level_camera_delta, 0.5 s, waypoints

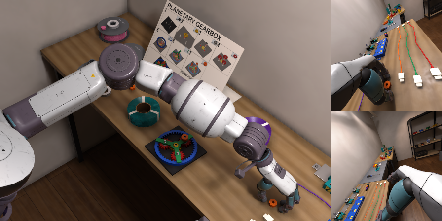R 218 869 324, 65 62 43, 54 2 -84, 119, tips 21 -14 152, 30 130 154, 6 130 155. L 347 1123 674, 0 100 0, -91 0 41, 40, tips 22 -28 153, 34 -88 154, 9 -88 154. Base. Camera 1143, 0 72 69, 100 0 0

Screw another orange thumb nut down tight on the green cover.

R500500500t500500500m500500500 L500501500500500500490t500493500i500507500m500507500 B500500500
